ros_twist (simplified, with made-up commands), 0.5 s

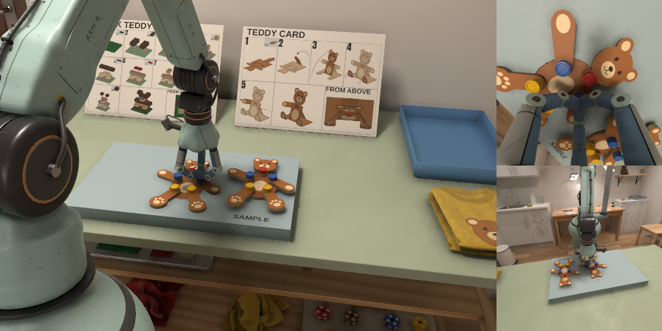R 449 -130 50, 0 0 -100, 57 -82 0, 0, tips 0 -6 131, 6 3 131, -5 3 131. Base. Camera -500 -330 657, 86 8 -51, 10 -99 1

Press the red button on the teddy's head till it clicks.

twist: {linear: {x: 0.056, y: 0.051, z: 0.005}, angular: {x: 0.00, y: 0.00, z: 0.00}}
gripper: {position: 0.020}
thumb: {thumb_x: 0.000, thumb_y: 0.002, thumb_z: -0.002}
index: {index_x: -0.001, index_y: -0.001, index_z: -0.003}
middle: {middle_x: 0.002, middle_y: -0.001, middle_z: -0.003}
cmd_vel: {linear: {x: 0.001, y: 0.000}, angular: {z: 0.000}}
